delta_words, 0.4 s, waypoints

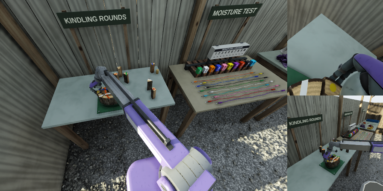R -398 747 667, 12 99 2, -99 12 -4, 30, tips 14 23 122, 23 67 123, 6 69 122, -8 29 64, -17 31 57. Base. Head -12 50. Camera 874, 0 77 64, 100 0 0

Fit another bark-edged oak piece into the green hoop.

R right 0 open 5t500498500i500502500m500503500r500500500l501500501 B500500500
